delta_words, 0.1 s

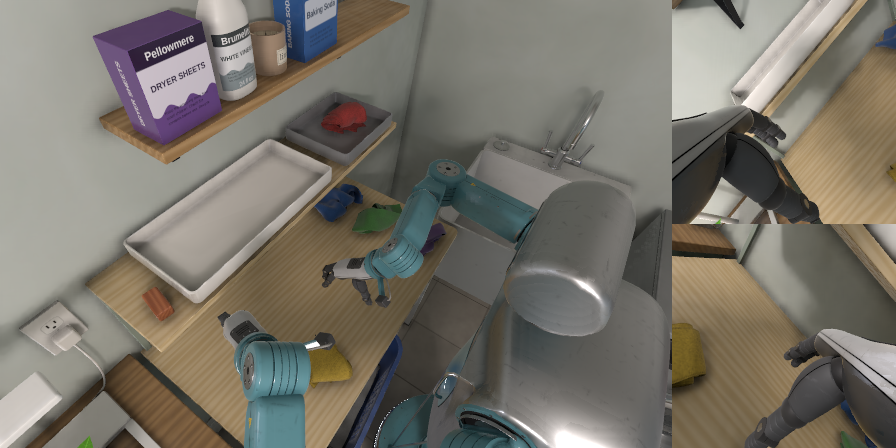R 49 787 473, 0 100 0, -89 0 45, 96, tips 15 -12 123, 21 106 124, 4 106 125. L -133 634 264, -7 99 8, 66 11 -74, 88, tips 15 5 124, 21 -99 125, 4 -98 126. Base. Camera 1787, 2 75 66, 100 -3 0

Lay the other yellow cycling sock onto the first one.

R left 15 down 2 near 27 cw 4t500500500i500500500m500500500 L left 15 up 32 near 4 tipaway 2 ccw 2 tipleft 2 close 1t500500500i500500500m500500500 B500500500
